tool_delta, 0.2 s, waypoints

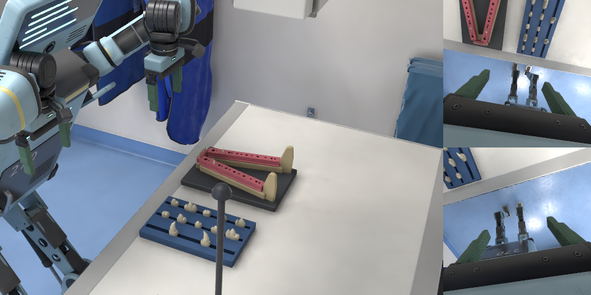R -363 718 1044, 0 100 0, -44 0 -90, 110. L -119 679 1252, 0 100 0, -43 0 -90, 102. Base. Camera 1015, 1 55 83, 100 -3 0

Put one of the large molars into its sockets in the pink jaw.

R501500500 L517504526500500499460 B500500500
